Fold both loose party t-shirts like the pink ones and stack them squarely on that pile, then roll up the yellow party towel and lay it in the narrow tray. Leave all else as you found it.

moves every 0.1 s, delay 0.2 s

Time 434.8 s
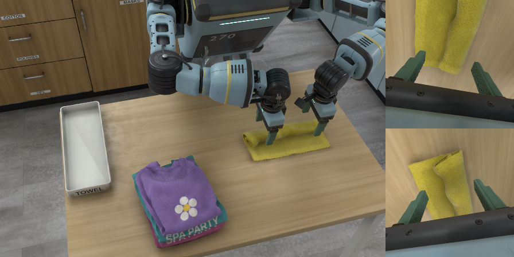C548 R557746468498599510476490597084e482688473 L597745478498599510476490597084e654677524

hold
R501505495502500500491 L500505495502500500490
R503511489504500501481 L502511490504500501481
R503514488505500502500 L502515489505500502500
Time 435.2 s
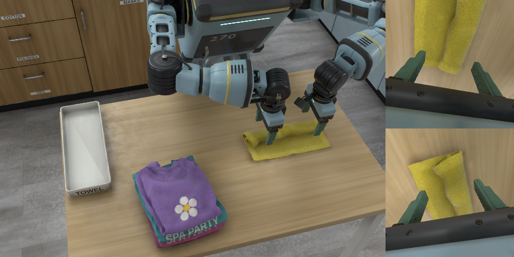C548 R557746467498599511476489596078e482689472 L597746478498599511476489597083e653678523

R503513491505500501500 L502514491504500501500
R502512496 L501512496503500501500
R500511499 L500511499
R500511500 L500511500500500500500
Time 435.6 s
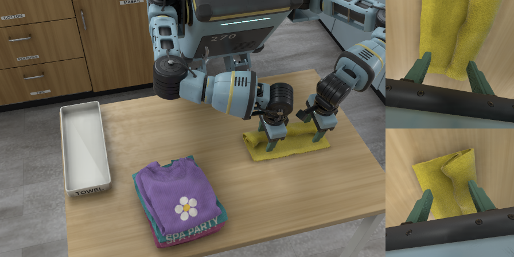C548 R558752464496598518476482595065e486693472 L598752474496598518477482596065e651682520

R500510500 L500510500
R500509500 L500508500
R500507500500500500494 L500507500500500500494
R500504498501500501500 L500504498
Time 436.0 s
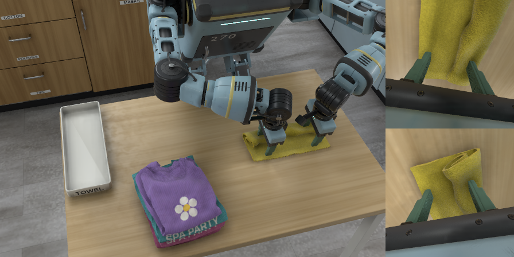C548 R558756464496598517476482595065e486696472 L598756474496598518477482596065e651685520

R501502497502500501490 L501502497501500500490
R501501496502500501500 L501501497503500501492
R501501497502500500497 L501501497503500501490
R501501496503500500500 L501501496503500500500
